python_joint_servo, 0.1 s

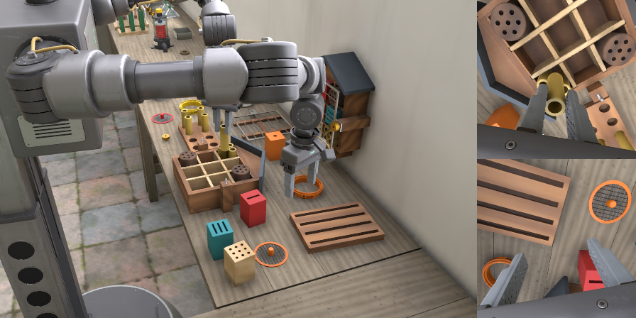R joints 97 20 -116 83 -67 9 34, 581 -198 947, 0 0 -100, -87 -49 0, 74. L joints 100 12 -112 112 -68 2 60, 445 91 971, 0 0 -100, -78 62 0, 23. Torso joints 800. Base. Camera 231 -1013 1585, 19 82 -54, 97 -23 0
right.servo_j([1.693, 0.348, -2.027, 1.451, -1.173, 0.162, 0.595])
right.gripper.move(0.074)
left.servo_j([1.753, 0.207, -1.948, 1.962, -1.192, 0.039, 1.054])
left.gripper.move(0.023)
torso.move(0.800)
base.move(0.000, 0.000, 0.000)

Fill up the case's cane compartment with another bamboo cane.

left.servo_j([1.746, 0.205, -1.950, 1.962, -1.191, 0.032, 1.055])
left.gripper.move(0.000)
